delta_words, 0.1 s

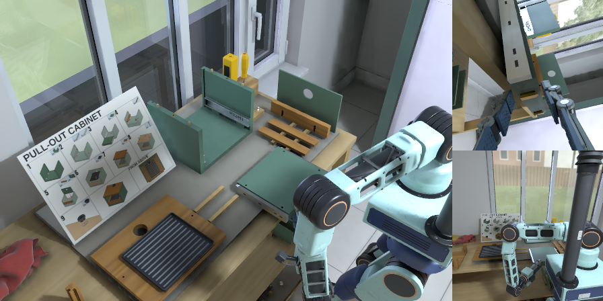R 213 1091 893, -6 0 100, 0 -100 0, 48. Base. Camera 1119, 0 68 73, 100 0 0

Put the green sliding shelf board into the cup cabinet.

R right 2 up 1 away 22 ccw 4 tipleft 1 B500500500
